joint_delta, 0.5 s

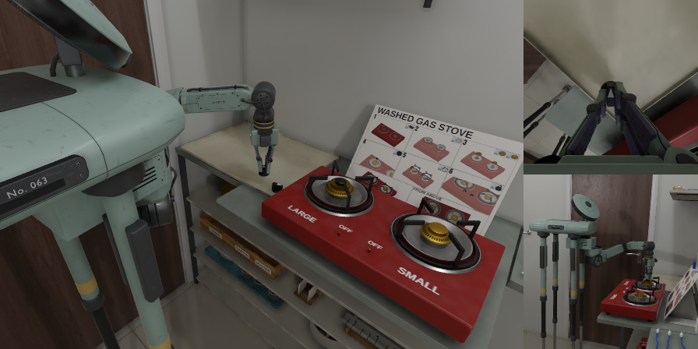R joints -54 103 76 113 -105 -95 79, 668 -35 921, 5 -1 -100, 64 -77 4, 11. Torso joints 602. Base. Camera -103 -522 1459, 71 46 -53, 55 -83 3

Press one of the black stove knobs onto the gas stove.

R525570367547473503505489
